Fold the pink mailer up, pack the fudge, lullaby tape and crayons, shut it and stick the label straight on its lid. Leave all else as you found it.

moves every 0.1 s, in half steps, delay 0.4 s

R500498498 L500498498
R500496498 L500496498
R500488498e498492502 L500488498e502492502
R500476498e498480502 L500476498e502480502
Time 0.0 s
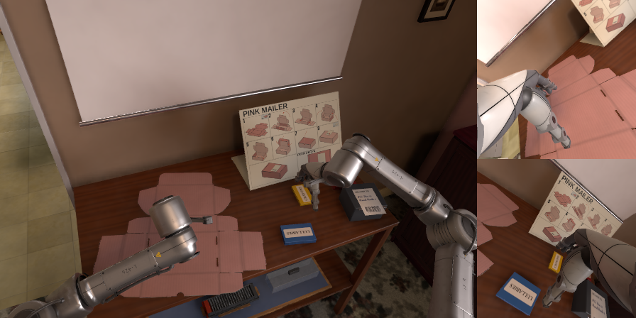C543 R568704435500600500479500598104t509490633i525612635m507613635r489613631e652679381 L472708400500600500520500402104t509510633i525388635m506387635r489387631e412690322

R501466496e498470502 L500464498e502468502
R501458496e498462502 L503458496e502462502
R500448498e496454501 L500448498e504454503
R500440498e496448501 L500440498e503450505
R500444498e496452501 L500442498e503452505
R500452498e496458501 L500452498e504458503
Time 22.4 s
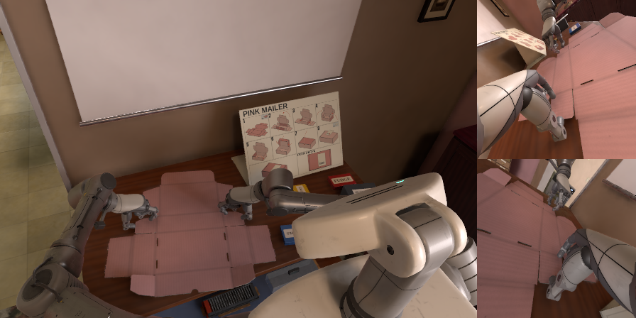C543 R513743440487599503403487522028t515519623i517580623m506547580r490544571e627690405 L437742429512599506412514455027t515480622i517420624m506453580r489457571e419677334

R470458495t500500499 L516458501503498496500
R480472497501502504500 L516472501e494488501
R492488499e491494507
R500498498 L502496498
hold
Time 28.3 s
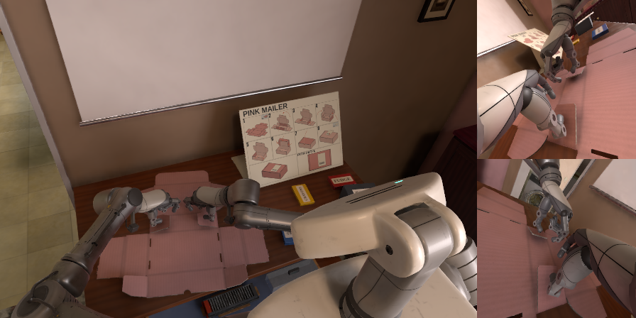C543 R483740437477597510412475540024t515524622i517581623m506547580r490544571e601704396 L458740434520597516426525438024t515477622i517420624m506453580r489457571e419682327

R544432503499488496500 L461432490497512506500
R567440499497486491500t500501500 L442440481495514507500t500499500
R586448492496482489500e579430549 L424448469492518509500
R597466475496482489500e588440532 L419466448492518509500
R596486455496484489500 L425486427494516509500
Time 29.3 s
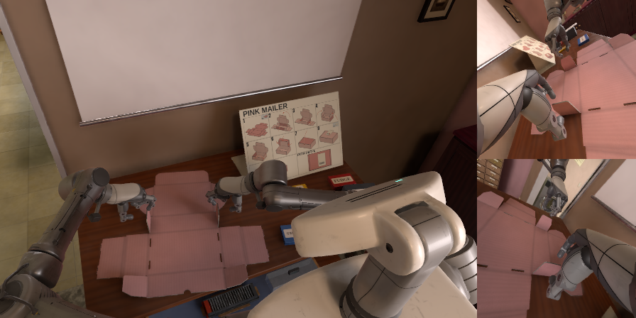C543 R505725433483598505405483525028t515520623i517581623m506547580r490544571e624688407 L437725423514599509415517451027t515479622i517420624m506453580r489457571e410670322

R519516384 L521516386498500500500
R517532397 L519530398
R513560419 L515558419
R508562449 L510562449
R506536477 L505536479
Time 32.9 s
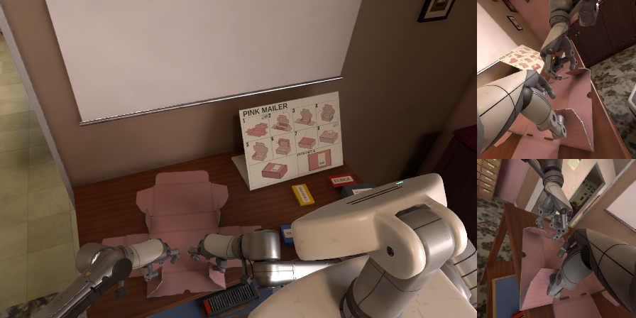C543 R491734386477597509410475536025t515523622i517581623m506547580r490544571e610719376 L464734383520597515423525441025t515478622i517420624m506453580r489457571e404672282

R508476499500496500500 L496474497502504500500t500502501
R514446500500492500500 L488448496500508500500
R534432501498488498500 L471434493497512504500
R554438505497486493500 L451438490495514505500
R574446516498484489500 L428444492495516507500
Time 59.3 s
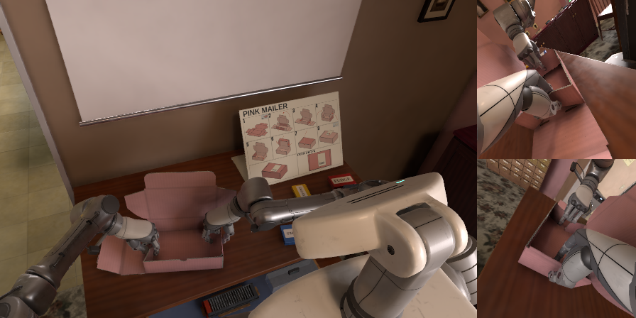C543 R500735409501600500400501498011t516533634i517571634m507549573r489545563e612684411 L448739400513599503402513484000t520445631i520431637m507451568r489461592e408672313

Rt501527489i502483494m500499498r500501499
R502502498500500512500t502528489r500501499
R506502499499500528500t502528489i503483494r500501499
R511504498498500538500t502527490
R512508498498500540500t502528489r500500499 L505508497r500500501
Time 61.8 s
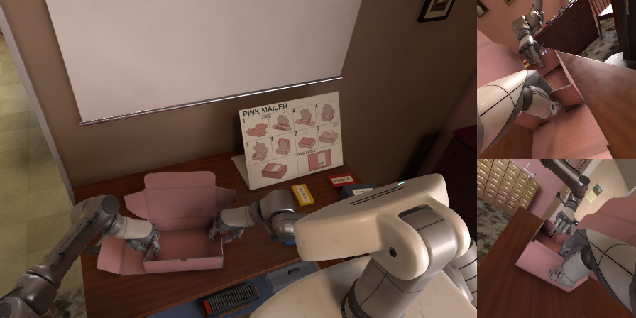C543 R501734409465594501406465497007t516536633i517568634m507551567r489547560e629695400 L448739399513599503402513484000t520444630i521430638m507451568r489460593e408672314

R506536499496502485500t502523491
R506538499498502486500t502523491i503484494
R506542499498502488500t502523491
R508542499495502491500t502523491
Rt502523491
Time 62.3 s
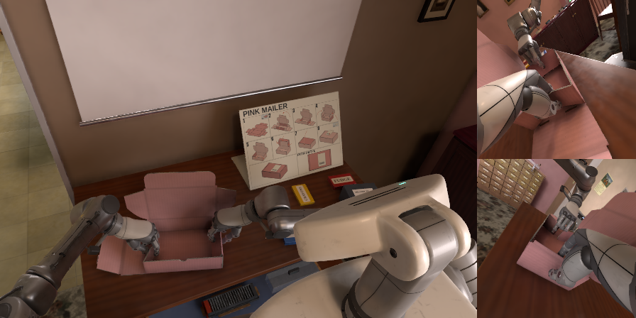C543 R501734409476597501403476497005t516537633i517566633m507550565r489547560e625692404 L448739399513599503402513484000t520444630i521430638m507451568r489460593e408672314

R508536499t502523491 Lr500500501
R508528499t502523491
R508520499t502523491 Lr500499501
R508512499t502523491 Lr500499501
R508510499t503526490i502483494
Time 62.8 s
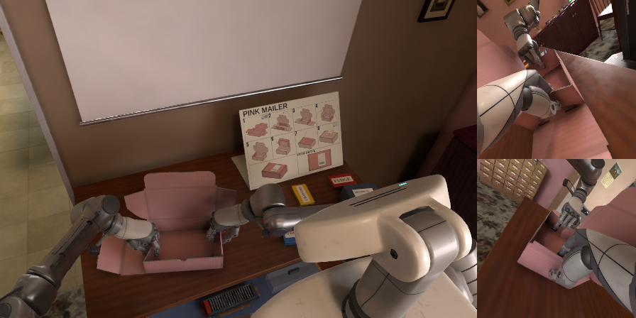C543 R501735409483598502402483497004t516537633i518565632m507549564r489547560e622690406 L448739399513599503402513484000t520444630i521430638m507451568r489460593e408672314

Rt502525490 Lr500500501
R506510499t502525490i502481493
Rt502525490
Rt503526490i503480492
R506510499t502526490
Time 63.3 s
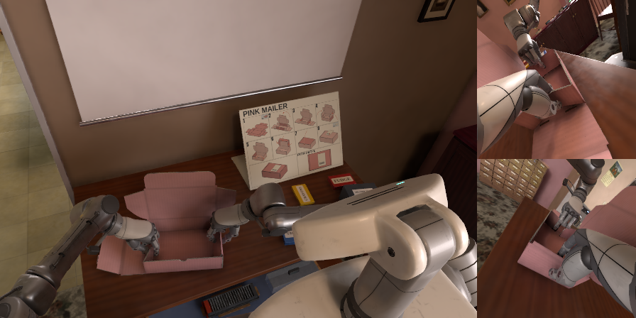C543 R501734409483599501401483498003t517538633i518566633m507550565r489547560e622690406 L448739400513599503402513484000t520444630i521430638m507451568r489459595e408672314

R504510499499500496500t504533485i505474488
R498506498499500482500t504537482i505469485 Lr500499501
R494504499499502471500t504537481i506469484
R494504499499502480500t504538480i506469484 Lr500499502
Rt504538480i505471485
Rt504539480
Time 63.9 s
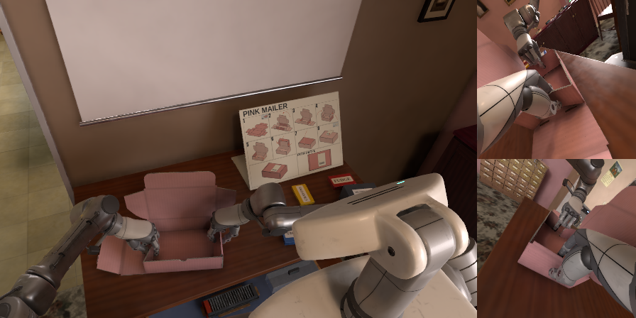C543 R502734409484599501401484498003t517539633i517565633m507550566r489547560e622689406 L448739399513599503402513484000t520444630i521430638m507451568r489460595e408672314

Rt504539480
Rt504539480
Rt504539480 Lr500499501
Rt504539479
Rt504539479 Lr500499501
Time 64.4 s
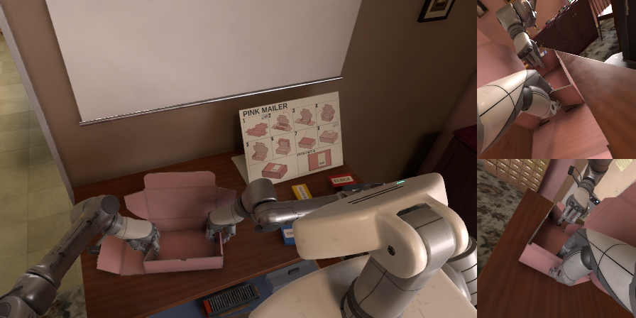C543 R501735409497600501400497498000t517539634i518562633m507548566r489547560e616686410 L448739400513599502402513484000t520444630i521430638m507451568r489459597e408672314

Rt504539479 Lr500499501
R500502498500500502500t502521492i502485494m500500501
R498500498499498508500t500500501i500499500m500500501 L503506496r500499502
R498500498498498514500t500499500i500501500m500500501 L501504496
R500500498499500516500m500500499 L501502496
R502502498500500512500t500502499m500500499
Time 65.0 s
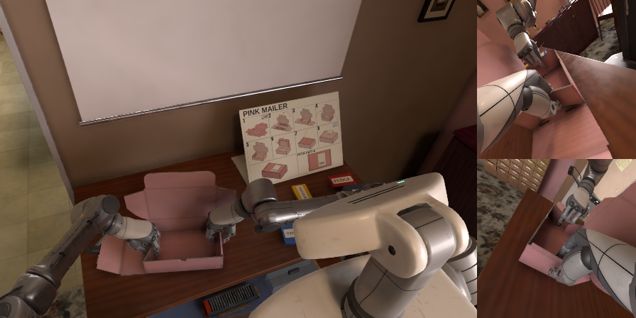C543 R501735409497600501400497498000t517539634i518562633m507548566r489547560e616686410 L448739400513599502402513484000t520443630i521430638m507451568r489457598e408672314

Ri500500499 Lr500499501
Rt501504499
hold
Rt501505498i501498500
Rt501506498i499504502m500499514r500497511
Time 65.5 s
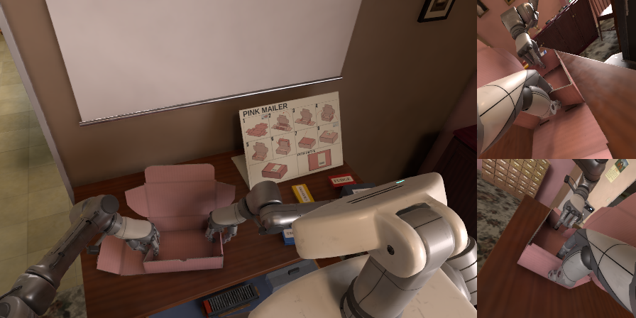C543 R501734409487599500401487497007t516534635i518565633m507548566r489547560e619688408 L448739399513599502402513484000t520443630i521429638m507451568r489457600e408672313

Rt501515496i500496500m500499511r500497509 L503504496
R500506498500500502500t503524492i502485495m500500506r500499503
R502512498498500512500t503528490i503477491m500501500r500500497 L502506498
R506514499497500528500t503527489i503480492m500501498
R510516500498500538500t503529489m500500498r500501497
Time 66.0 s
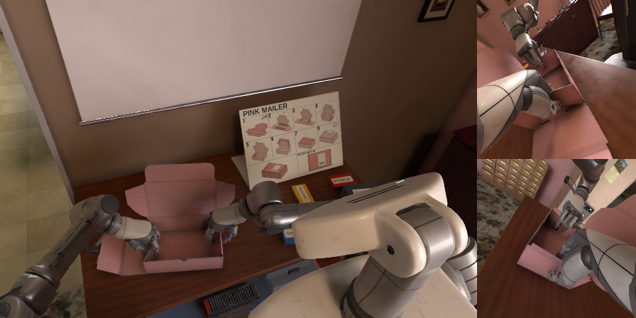C543 R501734409487599500401487497008t516534634i518568634m507547571r489544566e620688407 L448739399513599502402513484000t520443630i521429638m507451568r489456601e408672313

R510518500498500540500t503529489m500500498r500501497
R506518499t503528490r500501497
R500518498499500506500t503527489r500501497
Rt502525490
Rt503526490m500498499r500501498
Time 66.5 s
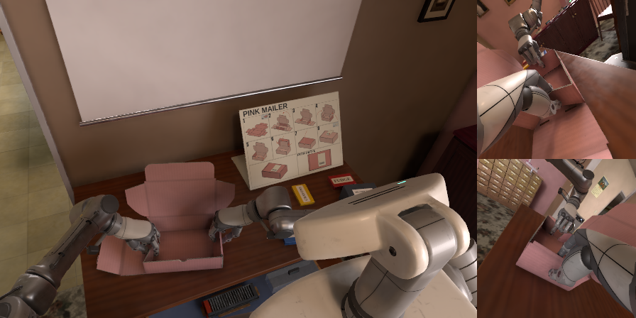C543 R501734409468595500405468497004t516537633i518564633m507550570r489544564e626693402 L448739399513599502402513484000t520442630i521429638m507451568r489456601e408672314

Rt503525490r500501499
Rt503525490
Rt503526490
R498518498t503526490
Rt503526490
R498520498499500496500t503525490
R500522500498500489500t503525490
R500524500498500488500t503525490
R500528500498500486500t502525490
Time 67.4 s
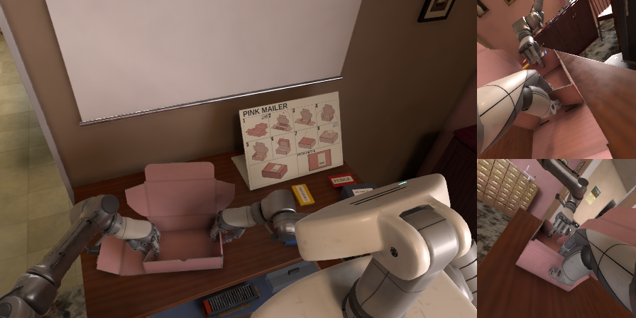C543 R502734409464593500407464497003t517539633i518565634m507550569r489546560e630695400 L448739399513599502402513484000t520442630i521428638m507451568r489456601e408672314

R500530500498500486500t502525490
R502532500498502486500t502525490
R502532500498502489500t502525490
Rt502524490
Rt502524490
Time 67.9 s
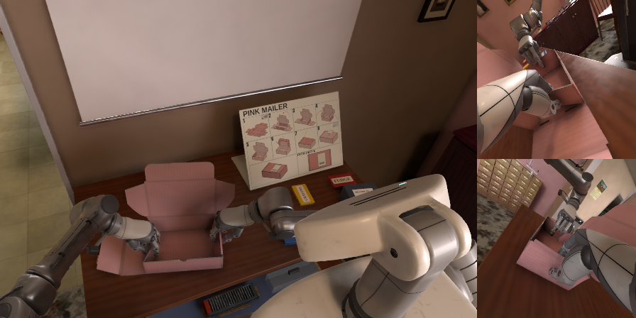C543 R502734410471596500404471496002t517539633i519565634m507550567r489546560e627692403 L448739399513599502402513484000t520442630i521428638m507451568r489456601e408672314

R504532501496500497500t502524490
Rt502524490
Rt502524490
Rt502524490
R502534500497502493500t502524490
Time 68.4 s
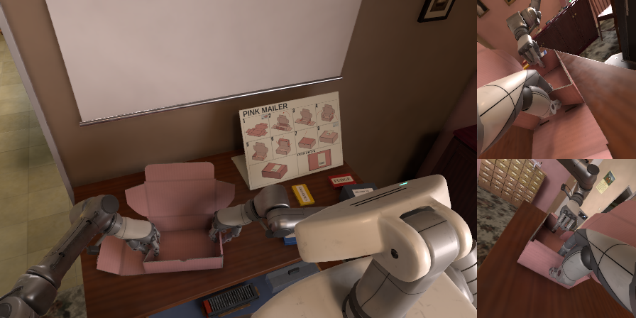C543 R502734410477597501403477496001t517540633i519564633m507550566r489546560e625691404 L448739399513599502402513484000t520442630i521428638m507451568r489456601e408672314

R500538500498502489500t502524490
R500540500498502488500t502524490
R500542500496500485500t503524490
Rt503524490
Rt502524490
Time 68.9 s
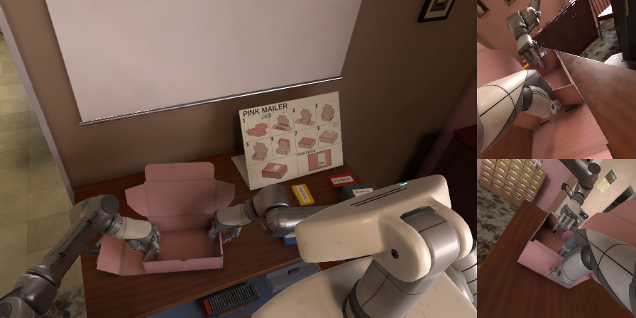C543 R502734410479598501402479496000t517540633i519563633m507550566r489546560e624690405 L448739399513599502402513484000t520442630i521428638m507451568r489456601e408672314

Rt502524490
Rt502524490
Rt502524490
Rt502524490
Rt503526489i502482493
R504536499497502506500t504534483i504475487 Lr500499501
R508530499495502517500t504535483i504475487
R508524499495500521500t504535482i505475487 Lr500499501
R508522499496500522500t504535482 Lr500499501
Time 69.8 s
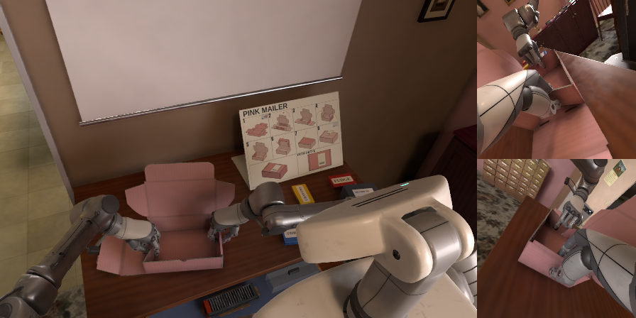C543 R502734410485599501401485496000t517540633i519562633m507549564r489546560e621688407 L448739399513599502402513484000t520442630i521428638m507451568r489456601e408672314

R506520499t504535482
R504520499497502508500t504535482
Rt504534482
Rt504534482i505474486
Rt504534482 Lr500499501
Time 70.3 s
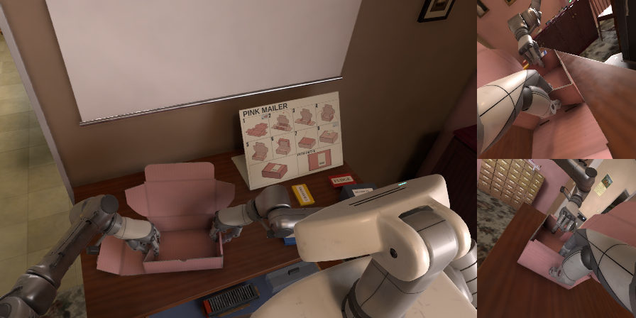C543 R502734410473596500404473496000t517540633i518562633m507551567r489546560e627692403 L448739399513599502402513484000t520442629i521428638m507451568r489455602e408672314

Rt504534483
Rt504534483 Lr500499501
Rt504534483 Lr500499501
Rt504534483
Rt504534483
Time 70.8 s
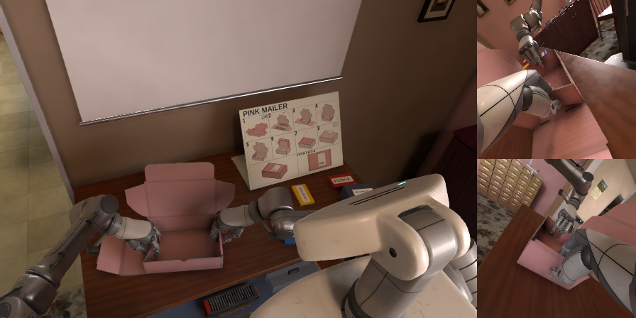C543 R502734410470595501405470496000t517541633i518562633m507551568r489546560e628693402 L448739399513599502402513484000t520442629i521428638m507451568r489454603e408672314

Rt504534483
Rt504534483
R502526500496500499500t504534483
R502532500496500497500t504534483
R502538500497502493500t504534483
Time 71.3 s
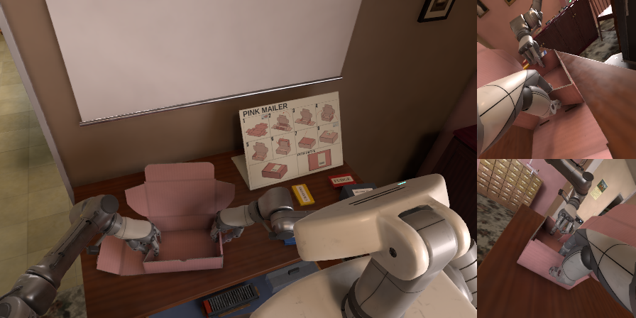C543 R502734410470595501405470496000t517541633i518562633m507551568r489546560e628693402 L448739399513599502402513484000t520442629i521428638m507451568r489453604e408672314

R500542500495502491500t504534483
R500546500496502489500t504534483
R502550500496502489500t504534482
Rt504534482
Rt504534483
Rt504534483
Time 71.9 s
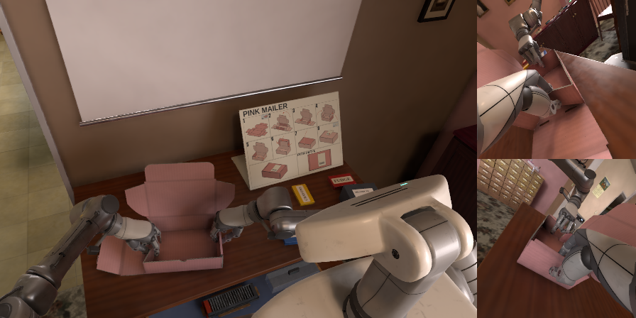C543 R502734410473596502404473496000t517541633i519562633m507551567r489546560e626692403 L448739399513599502402513484000t520442630i521428638m507451568r489453604e408672314

Rt504534483
Rt504534483
R502550498t504534483
R502550498495500495500t504532484i504477488
R502550498493500493500t503530486i503480490 Li499509498r500499501
R502550498493502491500t503528487i503482491
R502550498496502489500t503527488i503483492
R502552498496502487500t503526489i503484493 Li500511498r500499501
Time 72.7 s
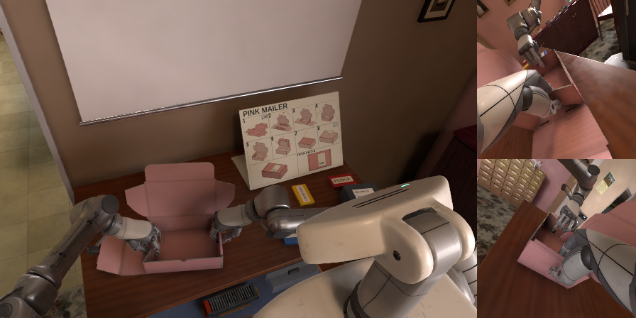C543 R502734410477597502403477496000t517541633i519560633m507550567r489546560e625691404 L448739399513599502402513484000t520442630i521428638m507451568r489453604e408673314

Rt503525489i503485493
R504550499t503525489
Rt502525490
Rt502525490i502486494
Rt502524490 Lr500499501
